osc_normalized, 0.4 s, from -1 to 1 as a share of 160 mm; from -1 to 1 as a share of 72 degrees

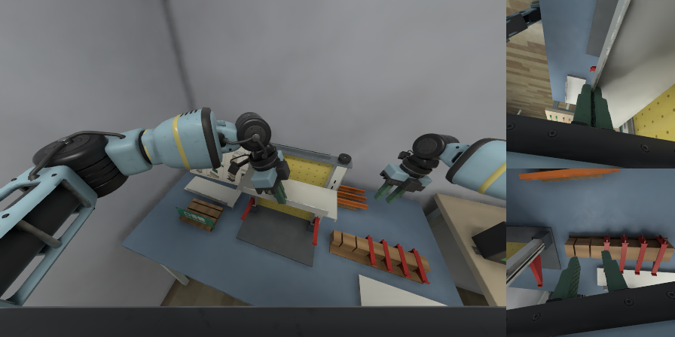R 487 -454 222, -9 19 -98, -16 -97 -18, 32. L 413 -79 320, -17 -39 -91, 94 -35 -2, 3. Base. Head 0 43. Camera 133 0 697, 73 0 -69, 0 -100 0

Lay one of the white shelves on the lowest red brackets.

[-0.005, 0.003, -0.285, 0.000, 0.003, 0.000, 0.42, 0.002, 0.001, -0.275, -0.001, 0.004, 0.000, 1.00, 0.000, 0.000, 0.000, 0.000, 0.000]
